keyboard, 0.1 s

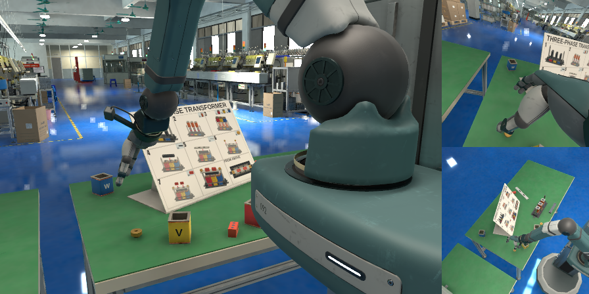R -243 257 823, -41 91 -9, -16 3 99, 81, tips 15 -1 124, 21 95 126, 4 95 126. Base. Camera 416, 0 23 97, 100 1 0

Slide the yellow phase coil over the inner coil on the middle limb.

> d20 f8 s2 e1
